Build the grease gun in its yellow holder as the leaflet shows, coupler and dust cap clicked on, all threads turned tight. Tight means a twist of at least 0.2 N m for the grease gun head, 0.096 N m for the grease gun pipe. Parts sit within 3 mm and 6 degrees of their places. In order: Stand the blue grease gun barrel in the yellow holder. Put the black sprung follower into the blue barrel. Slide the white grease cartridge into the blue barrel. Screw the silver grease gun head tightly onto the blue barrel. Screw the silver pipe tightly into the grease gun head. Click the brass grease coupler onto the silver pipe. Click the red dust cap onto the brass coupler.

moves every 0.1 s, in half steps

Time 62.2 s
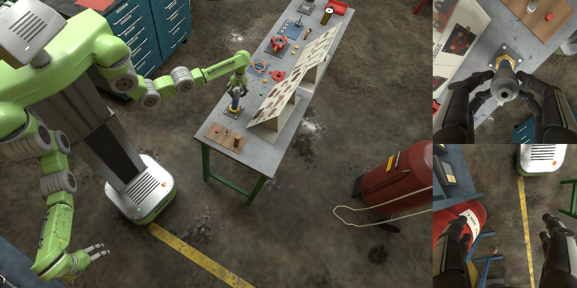C562 R386761251500600500564500577126t518426647i518574647m482574647r482426647e357723318 L536772475500600500401500487037t519526647i518473647m482474646r482526647e465713443

Re500498500 L496498501500532500500t500482494i500520493m500519494r500480493e503512501
L496498501500562500500t500477492i500530488m500528489r500471488
L498498501500592500500i500529488m500528489
L498496501500610500500t499480492i500530488m500529488r500473489
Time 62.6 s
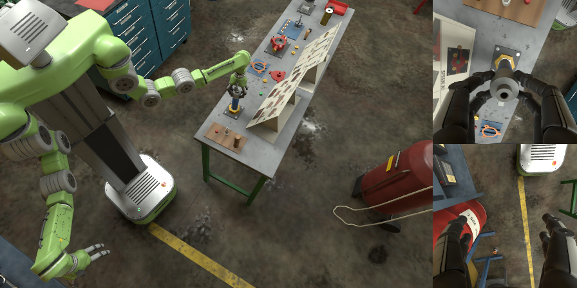C562 R386761251500600500564500577126t518426647i518574647m482574647r482426647e357723318 L536772475500600500407500537030t520522646i518476646m482477646r482522646e465716444

L497496499500618500500t499477490i500534485m500532485r500469486
L497498499501618497500t499475488i500537482m500535482r500466483
L496498499501620497500t499473488i500538481m500537482r500464482
L496496499500620500500t498474488m500536482
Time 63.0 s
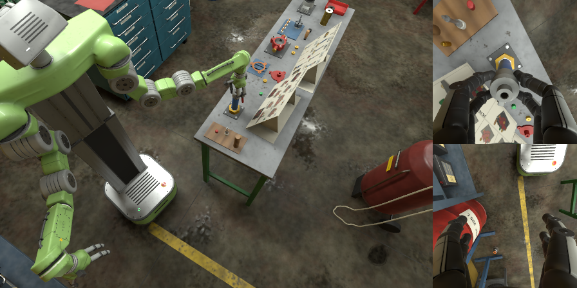C562 R386761251500600500564500577126t518426647i518574647m482574647r482426647e357723318 L536772475501600500458501591029t520521646i518476646m482477645r482522645e465720444

L496498501500618500500
L498498501500618500500
L496498499502620499500
L496498499502620499500
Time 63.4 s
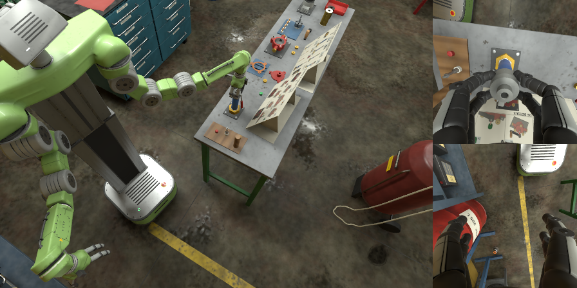C562 R386761251500600500564500577126t518426647i518574647m482574647r482426647e357723318 L536772475500600500551500586029t520521646i518476646m482477645r482522645e466722444

L496498499500618500500
L498498501500616500500
L496498501500598500500
L496498499499574498500
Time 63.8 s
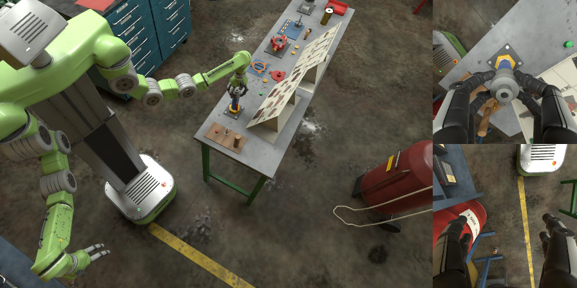C562 R386761251500600500564500577126t518426647i518574647m482574647r482426647e357723318 L535772475500600499596501527029t520521646i518476646m482477645r482522645e467725444

L496498499499546498500
L496498501500524500500t498477490i501535484m501532485r501468485
Lt498479492i501531487m501529488r501471488
Lt498482493i501527489m501525490r501475490
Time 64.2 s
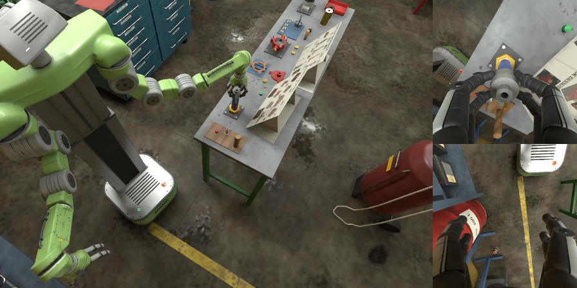C562 R386761251500600500564500577126t518426647i518574647m482574647r482426647e357723318 L535772475500600499599500511030t520522646i518476646m482477645r482522646e467726445

Lt498479491i501531486m501529487r501471487
Lt498476490i501535484m501533485r501468485
Lt498474488i501538481m501536482r501464482
Lt499476490i501535484m501533485r501468485
Lt499484494i501523491m501522492r501478492
L497496499t500495498i500508498m500508498r500492498
Lt500501500i500499500m500499500r500501500
Lt500501500i500499500m500499500
L496494501t499501500i500499500m500499500r500501500
L496482501t499502500i500499500m500498500r500501500
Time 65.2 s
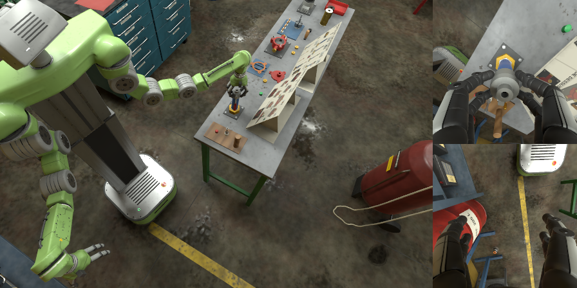C562 R386761251500600500564500577126t518426647i518574647m482574647r482426647e357723318 L535772475499600499599501511035t520525646i518474646m482474646r482525646e467726445

L498470501500498500500t499506500i500495500m500495500r500505500
L497460499500490500500t499513500i500488500m500487500r500512500
L496460499500476500500t499511500m500487500r500514500
L497474499500454500500i500493500m500493500r500508500
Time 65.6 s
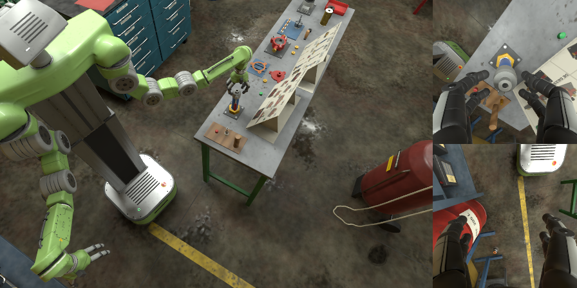C562 R386761251500600500564500577126t518426647i518574647m482574647r482426647e357723318 L535764475500600500597500523057t519536646i518464646m482463646r482537646e467722445

L497490499500432500500t500501500i500498500
L497498499500412500500
L498498501500396500500
L496498501500386500500
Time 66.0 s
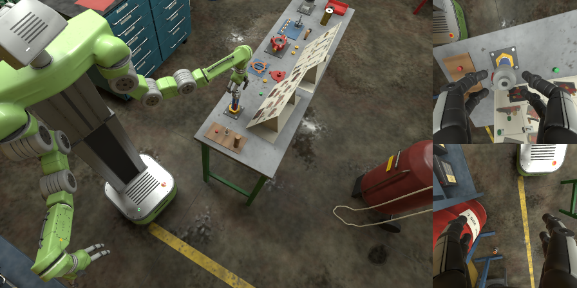C562 R386761251500600500564500577126t518426647i518574647m482574647r482426647e357723318 L536764475500600500562500579058t519537646i518463646m482462646r482538646e467718444

L496498499500384500500
L496498499500384500500
L497498499500386500500
L498498501500386500500
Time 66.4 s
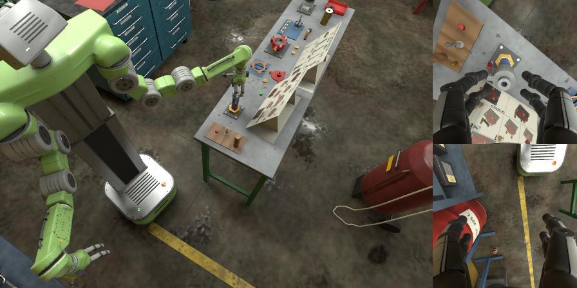C562 R386761251500600500564500577126t518426647i518574647m482574647r482426647e357723318 L535764475500600500482500598058t519537646i518463646m482462646r482538646e466713444

L497498499500386500500
L497496499499384498500
L497498499499384498500
L496498501500386500500
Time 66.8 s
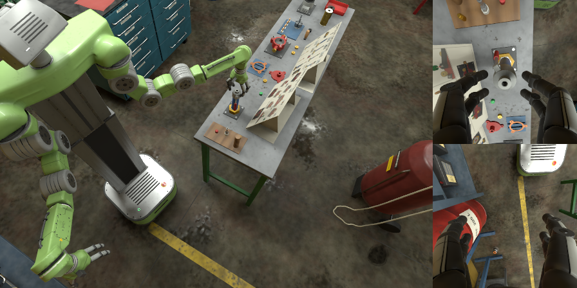C562 R386761251500600500564500577126t518426647i518574647m482574647r482426647e357723318 L535764475501600500415500552058t519537646i518463646m482462646r482538646e465709444

L496496501500390500500
L497496499500406500500
L497498499500428500500
L497498499500456500500
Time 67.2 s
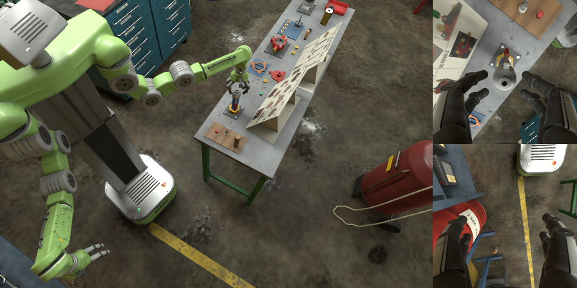C562 R386761251500600500564500577126t518426647i518574647m482574647r482426647e357723318 L535764475500600501400500493058t519537646i518463646m482462646r482538646e465704443

L498496501499478498500
L498498501499492498500
L496498499
L496498499500500500500
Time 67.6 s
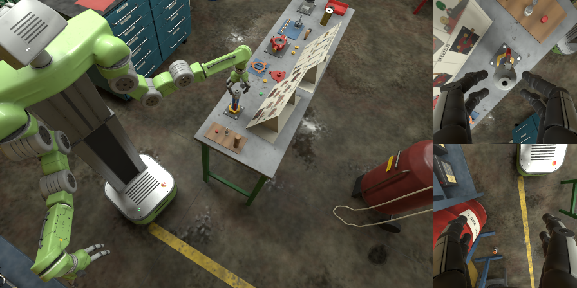C562 R386761251500600500564500577126t518426647i518574647m482574647r482426647e357723318 L535764475501600500401501487058t519537646i518463646m482462646r482538646e465704443

hold
hold
L498514501t500495500i500505500m500505500r500495500
L498530501499500503500
L496536499t500495500
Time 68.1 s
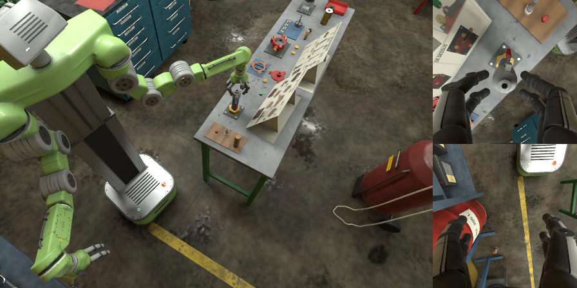C562 R386761251500600500564500577126t518426647i518574647m482574647r482426647e357723318 L535768475499600500401499487052t519533646i518466646m482465646r482535646e465705444

L497528499t500495500i500505500m500504500r500495500
L496518499t500495500i500505500m500504500r500495500
L497506499t500495500m500504500
Lt500496500i500504500m500504500r500495500
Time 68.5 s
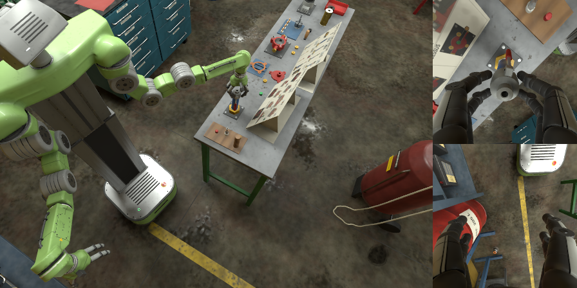C562 R386761251500600500564500577126t518426647i518574647m482574647r482426647e357723318 L535772475499600500401499487041t519527646i518471646m482470646r482530646e465707444

Lt500496500i500504500m500504500r500495500
Lt500495500i500504500m500504500
L498498501t500501500i500500501m500504500r500496500
Li500499500m500504500r500496500
